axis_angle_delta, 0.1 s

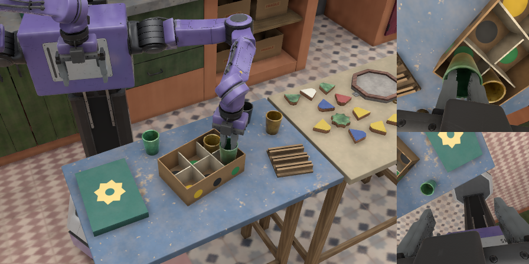R 355 50 346, 0 0 -100, 0 -100 0, 94. L 442 441 117, -1 0 -100, -48 -88 0, 20. Base. Camera 1323 226 1010, -72 10 -68, 15 99 -1

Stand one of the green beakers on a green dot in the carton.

right position: 0.0 0.0 0.0
left position: 0.0 0.0 -3.5; rotation: -0.22 -0.95 -0.23 0.1; gripper: 2.2
base: 0.0 0.0 0.0
